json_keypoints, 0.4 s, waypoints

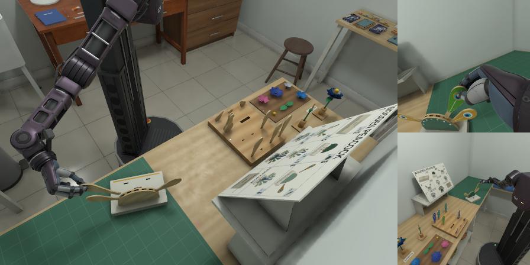R 57 -708 164, 86 11 -50, 17 -98 7, 0, tips 13 34 103, 20 44 105, 5 44 105, -9 36 47, -18 35 42. Base. Camera 370 -958 791, -2 63 -78, 99 13 8
{"arm": {"points": [-46.1, -721.7, 224.0, 55.4, -698.6, 163.5, 58.8, -718.3, 164.9], "thumb": [12.8, 34.2, 103.3], "index": [20.1, 44.0, 105.0], "middle": [5.5, 44.1, 105.2], "ring": [-8.7, 35.8, 46.8], "little": [-18.5, 35.4, 42.4]}, "base": [0.0, 0.0, 0.000]}

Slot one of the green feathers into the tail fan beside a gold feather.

{"arm": {"points": [-40.2, -717.7, 214.9, 62.2, -695.7, 155.5, 65.7, -715.2, 157.6], "thumb": [18.9, 70.3, 78.3], "index": [14.0, 22.9, 92.9], "middle": [2.5, 21.1, 88.2], "ring": [-9.0, 35.3, 46.7], "little": [-18.1, 35.4, 42.3]}, "base": [0.1, 0.0, 0.000]}
